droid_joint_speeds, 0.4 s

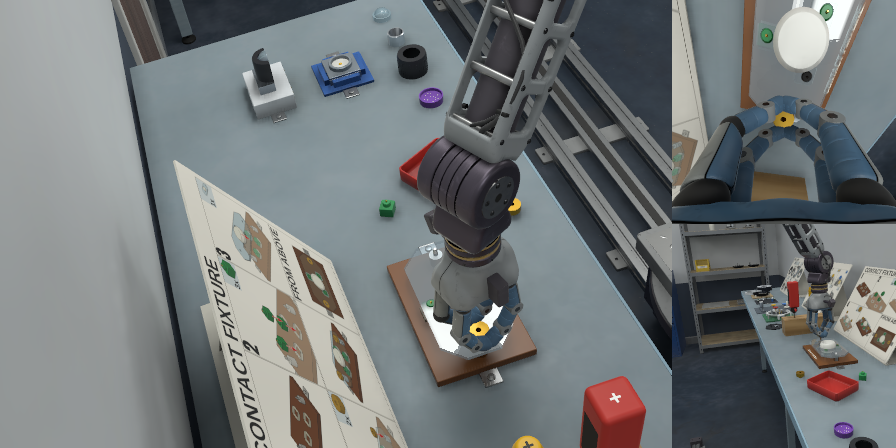R joints -26 68 78 0 35 -167, 733 289 60, 0 0 -100, -97 -23 0, 0, tips 19 -4 146, 18 2 145, -18 3 145, -18 -4 145. Torso joints 595. Base. Camera 940 869 924, -8 -68 -72, -95 28 -16

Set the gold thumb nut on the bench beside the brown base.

[0.00, -0.03, 0.02, 0.00, 0.02, -0.01, 1.00, 0.000, -0.004, 0.003, 0.000, 0.006, 0.005, 0.000, 0.010, 0.005, 0.000, -0.006, 0.004, 0.000, 0.000, 0.000, 0.000]
